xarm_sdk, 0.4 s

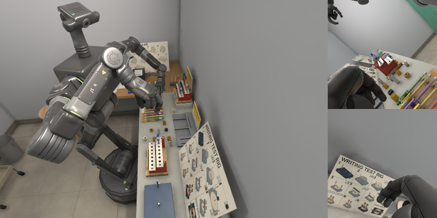R 398 -221 487, 0 0 -100, 100 1 0, 43, tips 15 18 124, 24 76 126, 6 76 126, -10 40 66, -21 39 59. L 269 299 126, 18 -47 -86, -5 87 -49, 8, tips 15 -30 124, 15 -64 125, 6 -43 74, -10 -40 66, -21 -40 59. Base. Camera 599 -689 928, -21 71 -67, 97 25 -4
right.set_servo_cartesian([397.6, -221.1, 487.4, 179.9, 0.2, 90.4])
right.set_gripper_position(380)
right.move_thumb(15.2, 17.8, 124.4)
right.move_index(23.8, 75.5, 125.6)
right.move_middle(6.3, 76.0, 125.5)
right.move_ring(-9.8, 40.1, 65.7)
right.move_little(-21.2, 38.7, 59.2)
left.set_servo_cartesian([269.4, 299.2, 125.8, -150.5, 7.5, -172.6])
left.set_gripper_position(73)
left.move_thumb(15.4, -30.2, 124.2)
left.move_index(15.1, -63.8, 125.3)
left.move_middle(6.1, -43.2, 74.4)
left.move_ring(-10.2, -40.3, 65.7)
left.move_little(-21.1, -39.5, 59.2)
base.move(0.0, 0.0, 0.0)

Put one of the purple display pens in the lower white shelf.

right.set_servo_cartesian([397.1, -220.8, 487.7, 179.9, 0.2, 90.4])
right.move_thumb(15.4, 17.8, 124.4)
right.move_ring(-9.8, 40.1, 65.5)
right.move_little(-20.9, 38.7, 59.3)
left.set_servo_cartesian([243.1, 395.4, 105.1, -148.7, -4.1, -168.5])
left.set_gripper_position(75)
left.move_thumb(15.8, -30.3, 124.2)
left.move_index(14.9, -63.5, 125.2)
left.move_middle(5.8, -43.5, 73.7)
left.move_ring(-10.2, -40.2, 65.5)
left.move_little(-20.8, -39.6, 59.0)
base.move(-0.2, -0.1, 0.0)
